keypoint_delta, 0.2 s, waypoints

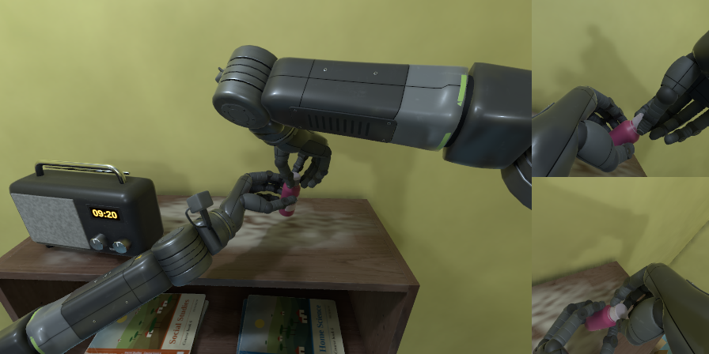R 51 205 443, -5 95 30, 84 -12 52, 10, tips 2 33 122, 23 55 125, 2 60 126, -12 52 121, -27 54 109. L 41 241 450, 96 8 26, 21 36 -91, 27, tips 15 -25 124, 20 -66 126, 4 -67 125, -12 -65 122, -28 -62 109. Camera 364, 0 43 90, 100 0 0

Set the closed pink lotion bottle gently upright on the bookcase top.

R500499501508499503492502493t500499500i499500500m500501500r500501500l500501500 L499500500497496517502507490t500468489i500520493m500509497r500506498l500499500
